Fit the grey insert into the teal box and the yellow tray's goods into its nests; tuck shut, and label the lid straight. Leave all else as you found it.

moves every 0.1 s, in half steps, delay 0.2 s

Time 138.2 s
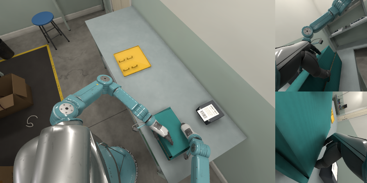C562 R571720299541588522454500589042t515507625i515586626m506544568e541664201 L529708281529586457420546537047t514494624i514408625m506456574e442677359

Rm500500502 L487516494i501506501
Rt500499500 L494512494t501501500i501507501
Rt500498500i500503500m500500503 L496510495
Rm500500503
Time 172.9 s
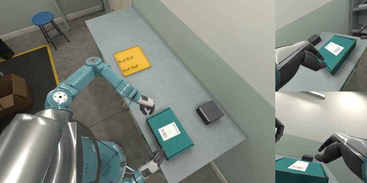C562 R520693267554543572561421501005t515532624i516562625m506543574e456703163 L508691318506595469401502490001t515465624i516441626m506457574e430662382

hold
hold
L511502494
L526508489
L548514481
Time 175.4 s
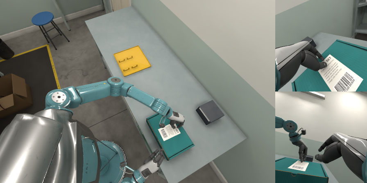C562 R520693267554543572561421501005t515532624i516562625m506543574e456703163 L551712302506595469401503489001t515465624i516441626m506457574e461673353

L500488500
L500494500
hold
hold
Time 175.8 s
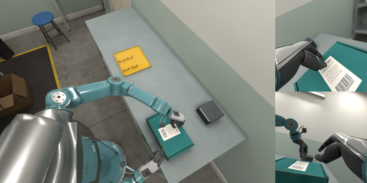C562 R520693267554543572561421501005t515532624i516562625m506543574e456703163 L551709302506595469401503489002t515465624i516441626m506457574e461672353

hold
R497494492t500494500i500506500 L493488498t500506500i499494500
R494488483t500488500i500512500 L484476497t500511500i499489500
R492484477t500484500i500516500 L470464500t500516500i499484500
R492484475t500488500 L456460507t500515500i500485500e480484534
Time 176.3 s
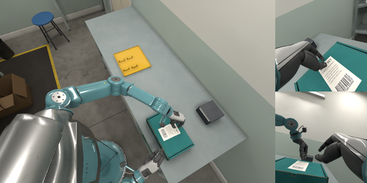C562 R520693266554543572561421501007t515531624i516563625m506543574e456703163 L550708302506595469401503489003t515467624i516440625m506457574e461672354

R492484477t500493500 L436458518
R493486481 L423460529
R496492489 L413466541
R499496496 L408470547
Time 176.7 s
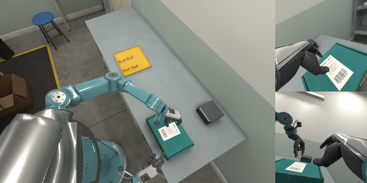C562 R518689261554543573561421501030t515516624i516578625m506543574e455700158 L541700304507595469401503489029t515484624i515422626m506457574e457669361

L407472549
L409474548
L416478546
L429480539
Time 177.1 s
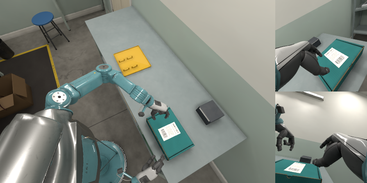C562 R518688260554543572561421501032t515514624i516579625m506543574e455699156 L523693313507595469401504489032t515485624i515421625m506457574e443667374

L448486528
L466490518
L482496508
hold
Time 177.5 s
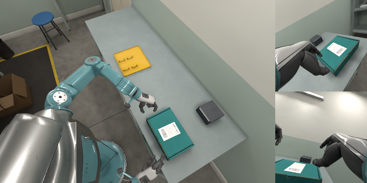C562 R518688260554543573561421501032t515514624i516579625m506543574e455699156 L508689321507595469401503489032t515485624i515421625m506457574e428661383

hold
hold
hold
hold
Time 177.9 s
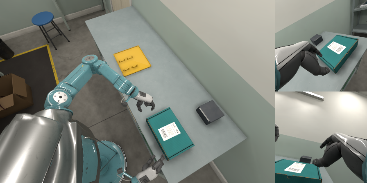C562 R518688260554543572561421501032t515514624i516579625m506543574e455699156 L506688322506595469401503489032t515485624i515421625m506457574e426660384

hold
hold
hold
hold
